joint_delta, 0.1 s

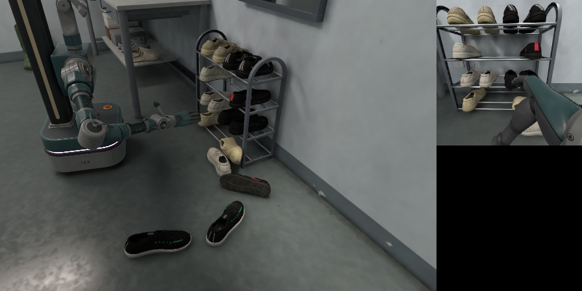R joints 21 66 -43 108 57 -6 47, 552 -175 266, 31 68 -66, 92 -4 39, 96, tips 15 -22 117, 21 116 118, 4 117 119, -13 117 116, -28 114 95. Torso joints 50. Base. Camera 362 -1561 1057, 21 80 -57, 97 -25 2

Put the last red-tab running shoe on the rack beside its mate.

R390442655567312265603500t500500501i500500500l500499500 B500500500
